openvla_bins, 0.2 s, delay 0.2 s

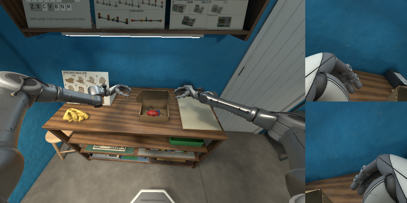R 183 -55 791, -88 30 36, 6 -70 72, 37, tips 14 24 134, 25 78 135, 6 78 135, -11 78 131. L -186 -66 798, 88 39 28, -8 70 -71, 38, tips 14 -24 134, 25 -78 136, 7 -78 135, -11 -78 131. Base. Head 1 43. Camera 1505, 0 -73 -69

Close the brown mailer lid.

128 128 128 128 128 128 92 128 128 128 128 128 128 128 128 128 128 128 128 136 127 129 128 128 128 93 128 128 128 128 128 128 128 128 128 128 128 128 128 128 128 128 128
